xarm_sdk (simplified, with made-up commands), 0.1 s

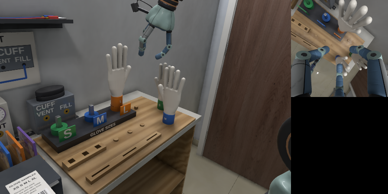R 461 -207 293, 33 4 -94, 2 -100 -4, 58, tips 0 -37 146, 32 18 146, -32 19 147. Camera 83 372 424, 50 -77 -40, -82 -57 7
arm.set_servo_cartesian([461.4, -207.2, 293.2, -177.5, -19.6, 0.1])
arm.set_gripper_position(349)
arm.move_thumb(0.0, -37.0, 146.4)
arm.move_index(32.2, 18.5, 146.2)
arm.move_middle(-32.4, 18.9, 146.6)

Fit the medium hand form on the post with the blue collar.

arm.set_servo_cartesian([429.0, -246.6, 292.0, -178.3, -21.6, -1.6])
arm.set_gripper_position(352)
arm.move_thumb(0.0, -37.3, 146.3)
arm.move_index(32.2, 18.6, 146.2)
arm.move_middle(-32.7, 18.8, 146.8)
